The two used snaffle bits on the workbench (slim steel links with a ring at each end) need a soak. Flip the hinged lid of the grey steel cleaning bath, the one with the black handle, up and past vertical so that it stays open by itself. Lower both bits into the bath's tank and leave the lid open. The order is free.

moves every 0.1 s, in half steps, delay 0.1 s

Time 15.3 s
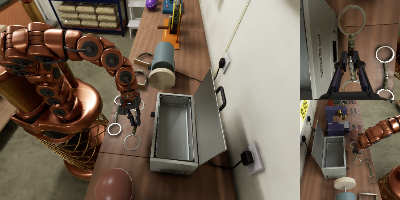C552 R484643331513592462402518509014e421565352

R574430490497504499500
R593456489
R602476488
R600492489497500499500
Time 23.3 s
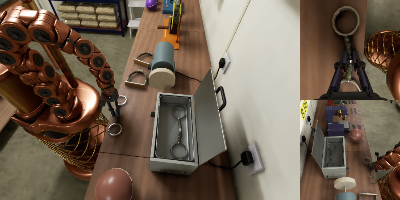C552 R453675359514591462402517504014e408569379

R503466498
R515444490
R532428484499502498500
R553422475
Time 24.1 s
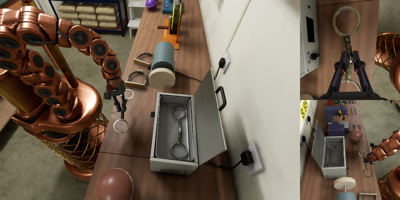C552 R468651352513592463402517506014e411562365

R574436463499504498500
R577442461
R583448462498502497500
R585458459
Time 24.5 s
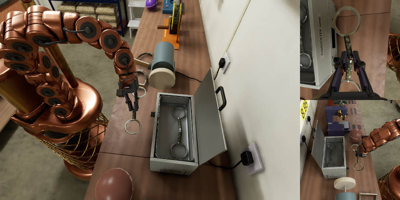C552 R484638343512592463402516509014e423561362

R591468457498502497500
R593478456
R593486456
R590494458
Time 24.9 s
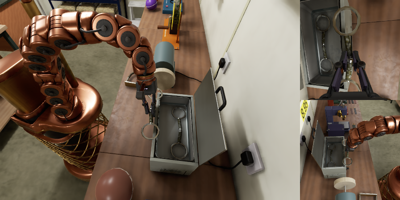C552 R503632334512592463402517511014e440565362

R582500461498502497500
R561502472
R540502484
R521498491
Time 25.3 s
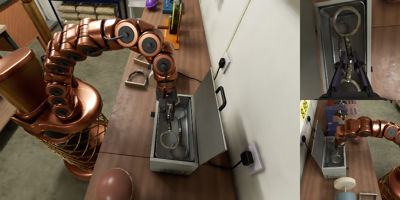C552 R518632327512592462402517512014e454571363

hold
hold
hold
R500512500
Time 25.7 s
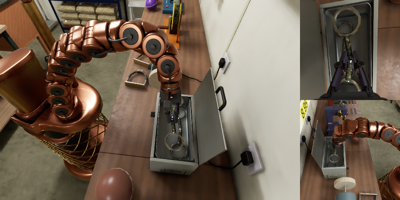C552 R520632326513592462402518511014e455572363

R499528498497498499500
R499546498
R500558500
R500566500
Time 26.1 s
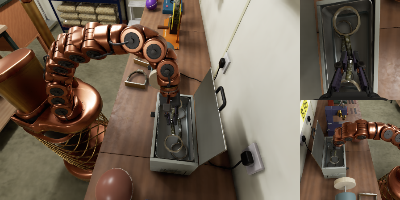C552 R520640326513591460402518510014e455574361

R498566501500500500500
R500548500
R497534499
R500518500
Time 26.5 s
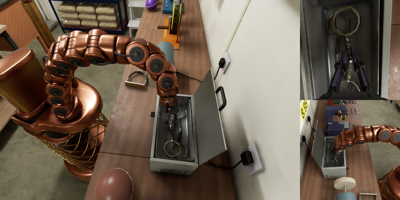C552 R520652326513591460402518510014e456578359

R500510500500500500510
R500504500500500500508
hold
hold
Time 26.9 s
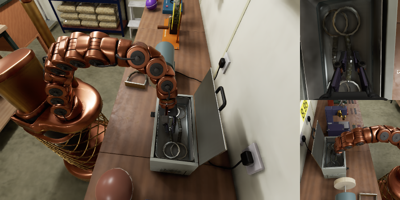C552 R520654326513591460402518510022e456579359

hold
hold
R500486500
R500470500
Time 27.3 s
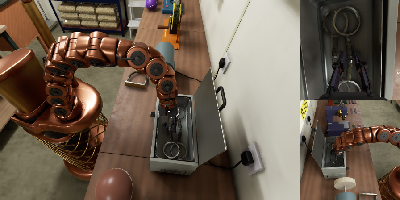C552 R520654326513591460402518510022e456578359

R498450501
R496432501499500498538
R482420502501500497500
R469418504504500495500e451462494
